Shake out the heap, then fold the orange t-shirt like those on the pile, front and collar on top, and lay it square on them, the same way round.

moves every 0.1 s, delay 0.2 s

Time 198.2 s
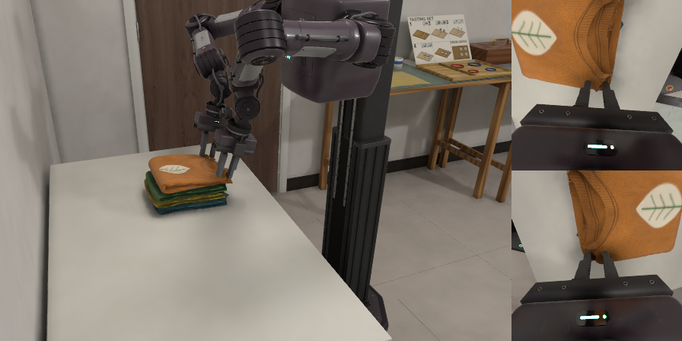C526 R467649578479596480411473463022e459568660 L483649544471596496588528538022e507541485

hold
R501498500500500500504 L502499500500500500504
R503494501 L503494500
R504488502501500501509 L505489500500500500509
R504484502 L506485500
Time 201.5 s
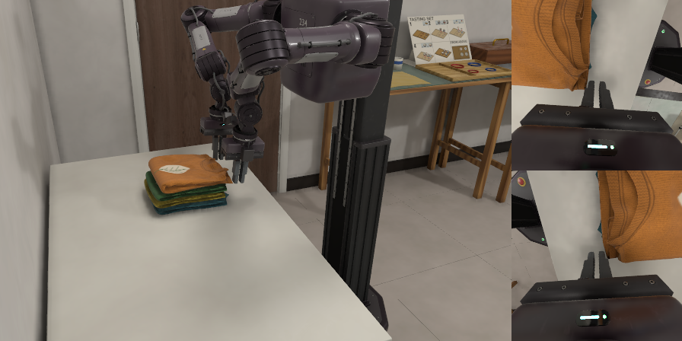C526 R475655583494599488409490461001e456562657 L492655546487599503592510539002e508546482

R495499497 L495499497
R496500497 L496500497
R497499497 L497499497
R497499498 L497499498
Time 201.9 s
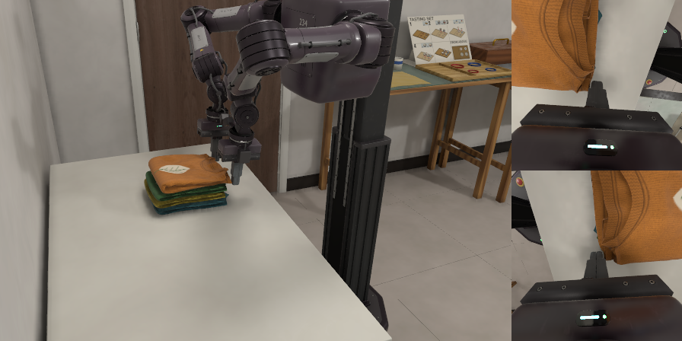C526 R473655582494599488409490461000e456562657 L490655545487599503592510539000e509546481

R497499498 L497499498
R497499498 L498500498
R498499498 L498500498
R499500498 L498500499
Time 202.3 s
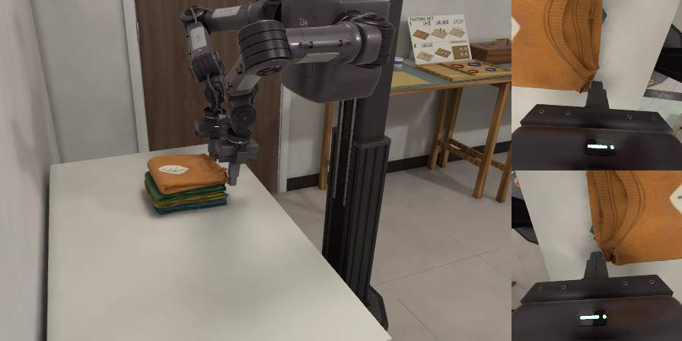C526 R471655581494599488409490461000e455561656 L488655544487599503592510538000e509546481

R499500498 L499499499
hold
hold
hold
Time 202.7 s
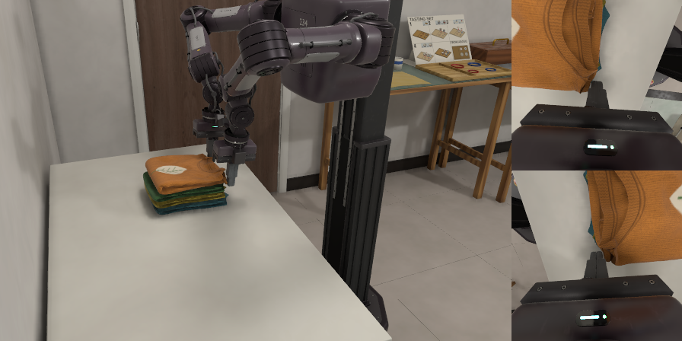C526 R470655581494599488409490461000e455561656 L487655544487599503592510539000e509546481

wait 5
R504499501e499497500 L504499501
R507499503 L507499502501500501500
R509498504 L510498503
R511497505499500500507 L511496503500500501510
